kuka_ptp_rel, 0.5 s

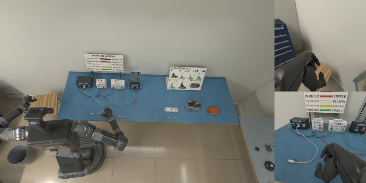R joints -61 60 21 123 49 -16 51, 274 -339 65, 17 55 -82, 96 -29 0, 11, tips 17 29 106, 18 66 107, 6 44 74, -10 40 66, -21 39 60. L joints 25 75 -46 123 16 -60 132, 465 358 171, 54 -36 -76, -55 -83 0, 14, tips 17 -27 106, 17 -67 108, 7 -44 74, -10 -41 66, -21 -39 59. Torso joints 367. Base. Camera -398 -537 1710, 48 -10 -87, -11 -99 5

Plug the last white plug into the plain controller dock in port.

R: PTP_REL {A1 -0.05, A2 0.25, A3 -0.05, A4 -0.22, A5 0.22, A6 0.26, A7 -0.01}
L: PTP_REL {A1 0.14, A2 -0.22, A3 -0.02, A4 0.03, A5 0.01, A6 -0.28, A7 -0.16}
L: GRIP(13.6)
SET_base({forward -2.6, left 77.5, turn_left 3.09})
